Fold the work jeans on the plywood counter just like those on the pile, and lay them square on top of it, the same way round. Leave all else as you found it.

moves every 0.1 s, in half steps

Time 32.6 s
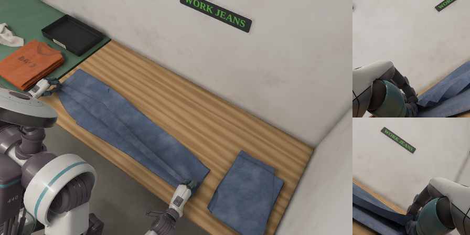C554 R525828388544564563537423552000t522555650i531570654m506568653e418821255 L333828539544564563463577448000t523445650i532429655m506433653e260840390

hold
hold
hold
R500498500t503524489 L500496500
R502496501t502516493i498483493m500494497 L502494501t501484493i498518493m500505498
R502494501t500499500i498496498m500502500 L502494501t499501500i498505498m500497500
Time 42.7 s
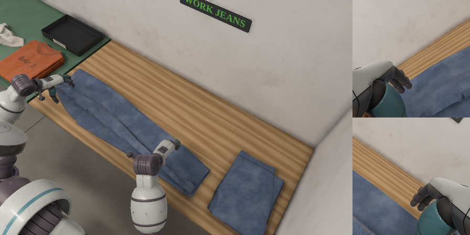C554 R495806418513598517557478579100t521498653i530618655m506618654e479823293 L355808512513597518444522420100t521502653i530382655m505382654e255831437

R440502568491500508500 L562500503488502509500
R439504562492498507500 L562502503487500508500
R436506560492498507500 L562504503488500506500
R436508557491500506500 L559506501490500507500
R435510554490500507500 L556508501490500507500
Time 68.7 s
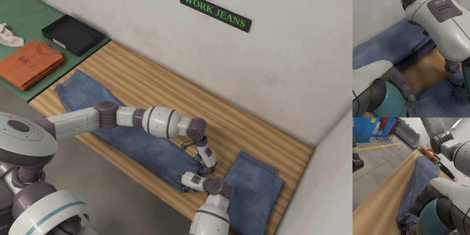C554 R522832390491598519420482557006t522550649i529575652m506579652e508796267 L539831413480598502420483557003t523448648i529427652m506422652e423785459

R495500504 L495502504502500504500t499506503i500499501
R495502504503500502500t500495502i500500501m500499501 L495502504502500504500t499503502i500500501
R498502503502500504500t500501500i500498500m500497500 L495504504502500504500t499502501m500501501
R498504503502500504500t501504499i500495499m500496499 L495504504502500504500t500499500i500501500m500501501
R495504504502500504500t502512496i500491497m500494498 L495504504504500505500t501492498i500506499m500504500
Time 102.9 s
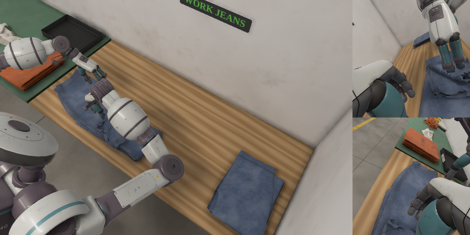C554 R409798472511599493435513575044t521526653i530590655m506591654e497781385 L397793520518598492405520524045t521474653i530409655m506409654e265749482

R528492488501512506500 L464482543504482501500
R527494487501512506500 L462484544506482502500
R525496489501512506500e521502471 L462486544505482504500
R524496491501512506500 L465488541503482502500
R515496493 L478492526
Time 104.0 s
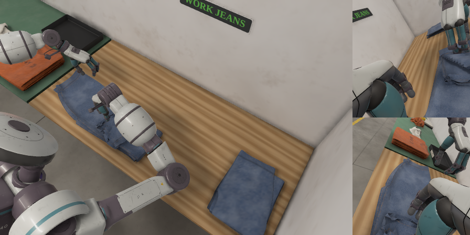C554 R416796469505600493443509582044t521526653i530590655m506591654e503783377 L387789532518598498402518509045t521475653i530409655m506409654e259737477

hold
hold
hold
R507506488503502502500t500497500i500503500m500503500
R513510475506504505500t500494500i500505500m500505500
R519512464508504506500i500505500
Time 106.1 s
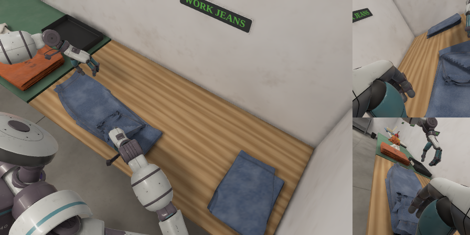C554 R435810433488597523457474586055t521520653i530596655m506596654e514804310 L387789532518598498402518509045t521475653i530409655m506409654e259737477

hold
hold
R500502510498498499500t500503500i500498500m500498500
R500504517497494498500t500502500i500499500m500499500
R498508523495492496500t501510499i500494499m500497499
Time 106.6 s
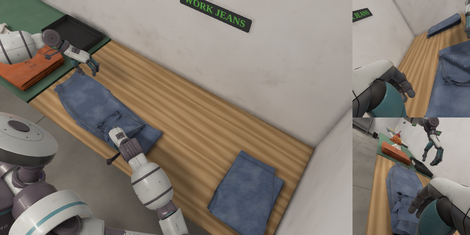C554 R435811435488597522455475586052t521522653i530595655m506595654e514804312 L387789532517598498402518509045t521475653i530409655m506409654e259737477

R497510528494490495500t500501500i500498500m500499500
R498514530492490494500t500502500i500498500e506488546
R498516530492490494500t501512498i500491499m500495499
R497520528494490495500t500499500i500499500m500499500
R497524525492488497500t500502500i500498500m500499500
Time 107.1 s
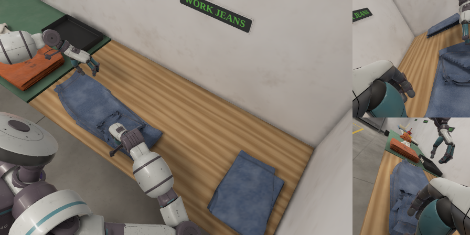C554 R435815442491599514446483583037t522532652i530587654m506591654e514802324 L387789532517598498402517509045t521475653i530409655m506409654e259737477

R496526522492488494500t499493501i500505501
R499528519492490494500
R498528513494490495500i500502500
R498528509494490495500
R499524504495492496500
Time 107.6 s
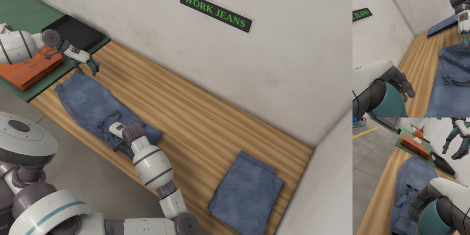C554 R434822446495600507437492577046t521525653i530591655m506592654e513802332 L387789532517598498402518509045t521475653i530409655m506409654e259737477

R500520503497494498500t500502500i500498500m500499500
R499510502498496499500i500499500m500500501
R496502505t501510499i500494499m500497500
R496500505502500501500t500502500i500498500m500498500
R496500505t500503500i500496500m500495500
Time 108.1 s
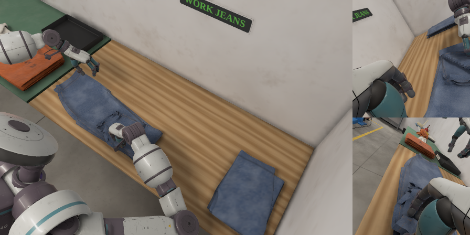C554 R434825447495600505435493576037t522531653i530587654m506590654e512802333 L387789532518598498402518509045t521475653i530409655m506409654e259737477

R498500503503500502500t500501501i500497501m500495500
R498500503i500496500
R498502503502500504500t500503500i500495500m500495500
R496500505502500504500t500503499i500497499m500499500
R496500505503500502500t501514497i500491498m500495499
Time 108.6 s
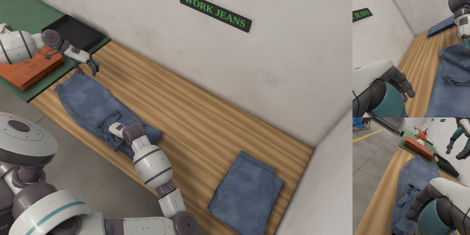C554 R433825448493599507435490575029t522533653i530582654m506583654e512803333 L387789532518598498402518509045t521475653i530409655m506409654e259737477

R496500502503500502500t500502500i500498500m500498500
R496502502505500504500t499501501i500498501m500496500
R498502503505500504500t499498501i500499501m500496500
R498502503505500504500t499502500i500496500m500496500
R498500503505500504500t500504500i500495500m500496500
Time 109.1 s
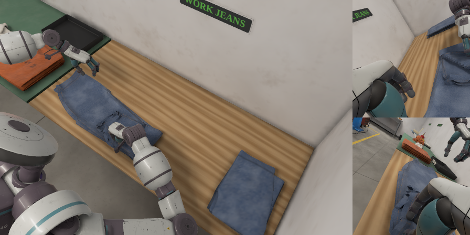C554 R432825449490599511435485575019t521538653i529577654m506578654e511805331 L387789532518598498402518509045t521475653i530409655m506409654e259737477

R499500502505500504500i500496500m500496500
Rt500503500i500496500m500496500
Rt500503500i500495500m500496500
R499500502t500504500i500495500m500496500
Ri500495500m500496500
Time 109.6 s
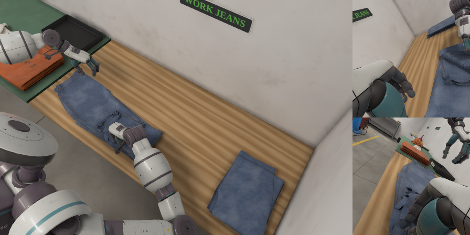C554 R432825450489598513436482574008t522543653i529570655m506572654e511806330 L387789532518598498402518509045t521475653i530409655m506409654e259737477

R499498502t500504500i500495500m500495500
R500490507498504499500t500504500i500495500m500495500
R500480517497508498500t500504500i500494500m500495500
R499474522495510496500t500504500i500494499m500495500
R499472522495510496500t500505500m500495500
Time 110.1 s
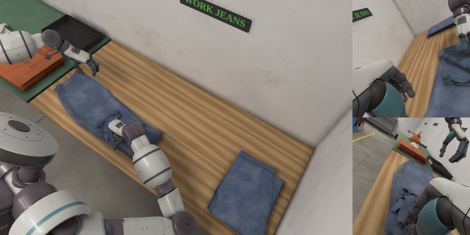C554 R431822452491599512439485578000t521546654i530564655m506565654e511805335 L387789532517598498402518509045t521475653i530409655m506409654e259737477

R499472522495510496500t500506500i500496499m500495500
R499474522495510496500t500507499m500497500
R499472522495508496500t501513496i500491497m500497499
R499474519495508496500t503525490i499482493m501493496
R499484512t505535484i498476489m501489494
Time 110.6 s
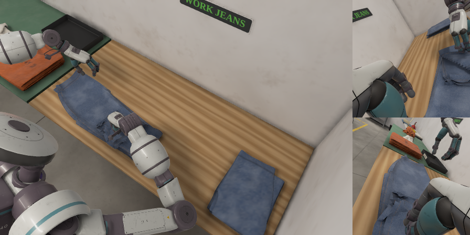C554 R431815458494600508445490583000t520551653i531561655m506560654e510801344 L387789532517598498402518509045t521475653i530409655m506409654e259737477

R499494504500502497500t506535483i497476488
Rt506534484
R500500500t502499500i499504500m501506501
hold
hold
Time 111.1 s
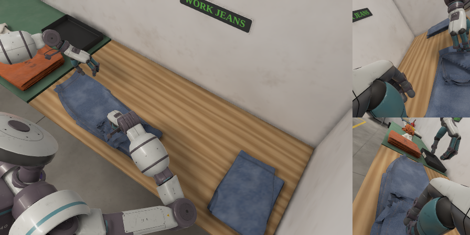C554 R431814458495600507446491584000t520552653i530564655m505562654e510800345 L387789532518598498402518509045t521475653i530409655m506409654e259737477

R501502498t504521492i499486494m501495497
Rt505526490i499483493m501492496
Rt504518494i499488496m501495498
Rt502505498i499495498m501499499
Rt501498500i499500500m500501501
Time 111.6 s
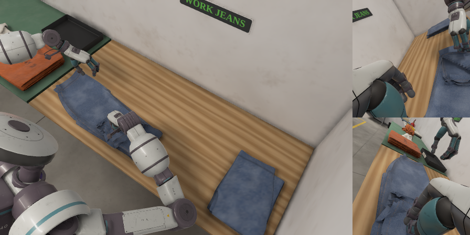C554 R431814458495600507446491584000t520553652i531564655m506563654e510800345 L387789532518598498402518509045t521475653i530409655m506409654e259737477

Rt501498500
Rt501500499
Ri500499499
R501502498t501499500i501502500m500503500
R499502494500498500500t501487502i501514502m500514502
R500504490498496499500t501473502i502530503m499526501
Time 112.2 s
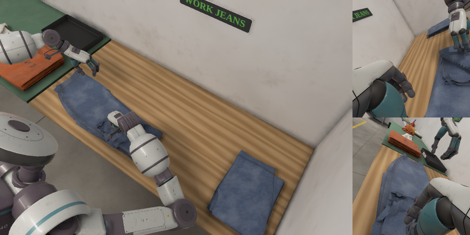C554 R431815458495600507446491583000t520549653i531568655m506568655e511800345 L387789532518598498402518509045t521475653i530409655m506409654e259737477

R499506487498494499500t501471500i500528500m500521500
R499506484498492499500i499518498m501515498
R499508482497492500500t500491499m501509499
R499508482498492499500i499501499
R499508482497492498500
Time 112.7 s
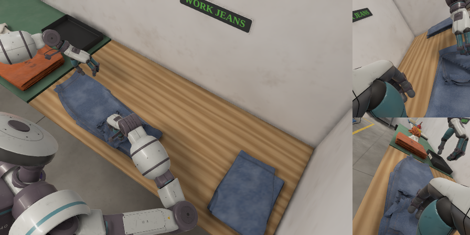C554 R431816453496600506440493580054t521520653i530596655m506593655e511800342 L387789532518598498402518509045t521475653i530409655m506409654e259737477

R499506482497492498500t501501500e508490493
R499506484497494500500
R499506487498494499500
R501506488498494499500
R499506492
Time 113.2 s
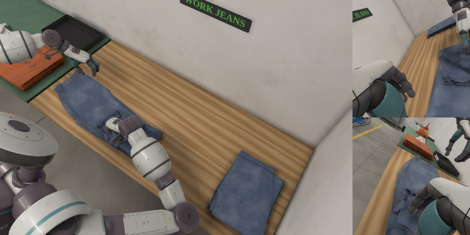C554 R431818449497600504435495576053t521521653i530595655m506594655e513799340 L387789532518598498402518509045t521475653i530409655m506409654e259737477

R500510497
R500516500
R500520500
R500520500
R500522500
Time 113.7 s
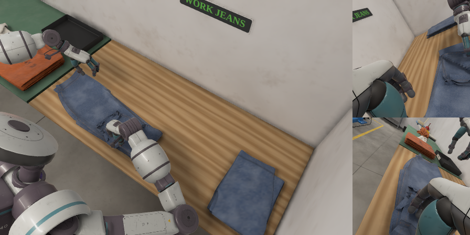C554 R431822449497600503435496576053t521521653i530595655m506594655e512801339 L387789532518598498402518509045t521475653i530409655m506409654e259737477

R500522500
R500522500
R500520500
R498518499
R500512500
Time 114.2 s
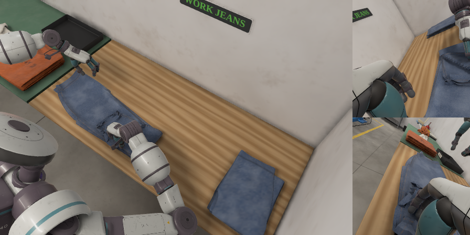C554 R431828449497600503435496576053t521521653i530595655m506594655e511803337 L387789532518598498402518509045t521475653i530409655m506409654e259737477

R499504502t500510499i499494499m500496499
R498502503t501522497i499486498m500492498
R496500505502500501500t503533492i499478495m500488497
R496500505t503530491i500479495m500488497
R496500505502500501500t502519494i500485496m500490498
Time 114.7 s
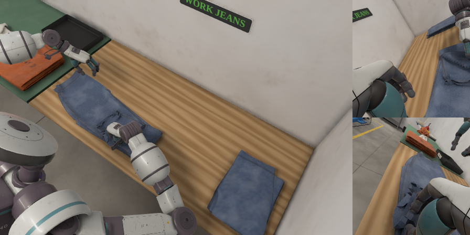C554 R430828450497600504435495576007t524551647i529575650m506583652e510804337 L387789532518598498402518509045t521475653i530409655m506409654e259737477

R495502504t500508498i500492499m500492499
R495502504502500501500t500502501i500496500m500496501
Ri500495500m500497501
R498500503503500502500t499498502i500497500m500499501
R496500505t499497502i500498500m500499501
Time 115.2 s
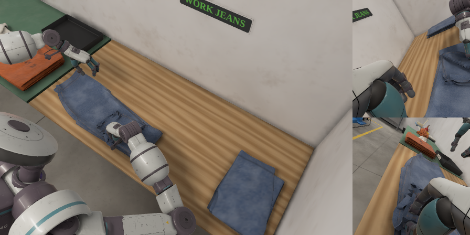C554 R429828451495600506435493576002t523551648i529573652m506575652e510805337 L387789532518598498402518509045t521475653i530409655m506409654e259737477

R496502505503500502500t499495503i500500501
R496502505503500502500t500501500i500498500m500498500
R498502503502500504500t500502500m500498500
R498500503502500504500t501511496i500492498m500495499
R498500503505500504500t502521492i500485495m500492498
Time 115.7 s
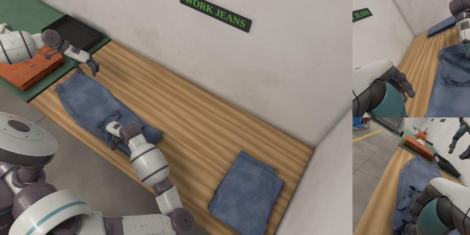C554 R428828452493599508435489575002t522550650i529571652m506573652e509806337 L387789532518598498402518509045t521475653i530409655m506409654e259737477

R498500503505500504500t503523490i500484494m500492497
R498502503503500502500t503523490i499484493m500493497
R498502503503500502500t503523490i499483493m501493498
Rt503523490
Rt503524490i500482493
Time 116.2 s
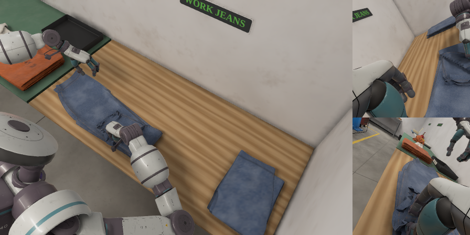C554 R428828453490599511436485575000t522552650i529571653m506568652e508808335 L387789532518598498402518509045t521475653i530409655m506409654e259737477

Rt503524489i500481493m500493497
hold
Rt503525489i499480492m500492497
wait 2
Rt504526489i500480492m501492497
Rt504526488
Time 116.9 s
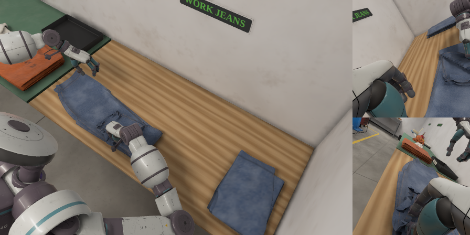C554 R428828453490599511436485575000t521552651i529570654m506567653e508808335 L387789532518598498402518509045t521475653i530409655m506409654e259737477

Ri500479491
Rt504527488m500491496
R500500500
R499492504498504499500 L496500502
R499480512497506498500i498478491 L491500506
R497472518495508496500 L486502509502502501500
